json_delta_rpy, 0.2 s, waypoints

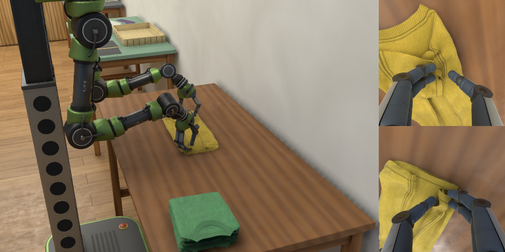R 426 -156 28, 12 5 -99, -89 -43 -13, 22, tips 0 -20 146, 12 19 147, -12 19 146. L 529 128 37, 12 -7 -99, 86 -50 13, 23, tips 0 21 145, 12 -19 147, -12 -19 146. Base. Camera -49 -1675 876, 27 86 -43, 95 -31 -3

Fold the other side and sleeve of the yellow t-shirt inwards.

{"right": {"position": {"x": 4.1, "y": 0.4, "z": -0.6}, "rotation": {"roll": 0.2, "pitch": -0.2, "yaw": 0.5}, "grip": 0.18, "thumb": {"thumb_x": 0.0, "thumb_y": 0.1, "thumb_z": 0.0}, "index": {"index_x": 0.0, "index_y": -0.1, "index_z": 0.0}, "middle": {"middle_x": 0.0, "middle_y": -0.1, "middle_z": 0.0}}, "left": {"position": {"x": 9.9, "y": -0.3, "z": 0.3}, "rotation": {"roll": 0.0, "pitch": -0.1, "yaw": 0.0}, "thumb": {"thumb_x": 0.0, "thumb_y": -0.1, "thumb_z": -0.1}, "index": {"index_x": 0.0, "index_y": -0.3, "index_z": 0.1}, "middle": {"middle_x": 0.0, "middle_y": -0.3, "middle_z": 0.0}}, "base": {"forward": 0.1, "left": 0.2, "turn_left": 0.0}}
